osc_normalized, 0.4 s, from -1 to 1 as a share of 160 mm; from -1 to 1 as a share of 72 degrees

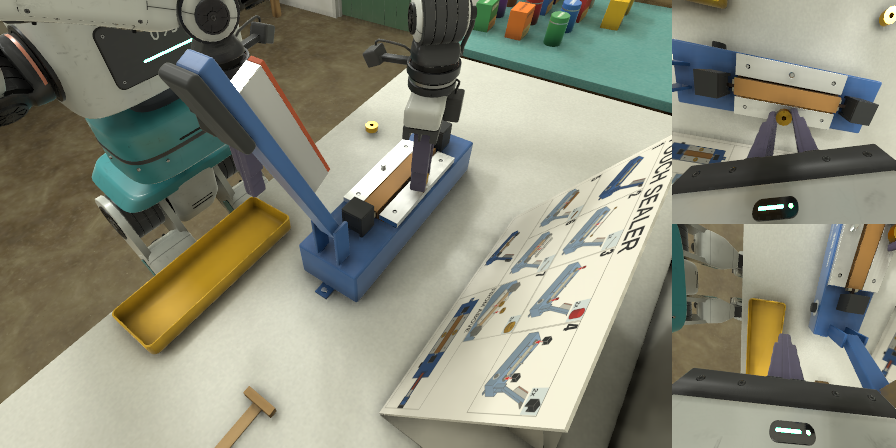R 383 -57 955, 0 0 -100, 100 7 0, 0. L 535 162 902, 0 -1 -100, -40 92 0, 28. Camera 804 -300 1385, -48 46 -75, 74 67 -6

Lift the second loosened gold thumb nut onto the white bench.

[0.000, 0.000, 0.000, 0.000, 0.000, 0.000, 0.99, 0.001, -0.003, 0.008, 0.002, -0.006, 0.661, 1.00]
